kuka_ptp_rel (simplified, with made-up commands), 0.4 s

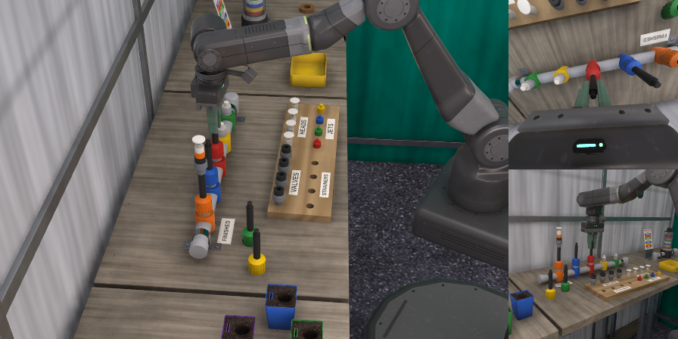R joints -36 45 53 0 82 -164, 599 315 147, 0 0 -100, -35 94 0, 14. Torso joints 404. Base. Camera -189 1369 1063, 43 -66 -62, -84 -53 -1

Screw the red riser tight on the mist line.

PTP_REL {A1 0.06, A2 -0.18, A3 0.33, A4 -0.01, A5 -0.33, A6 44.79}
GRIP(7.2)
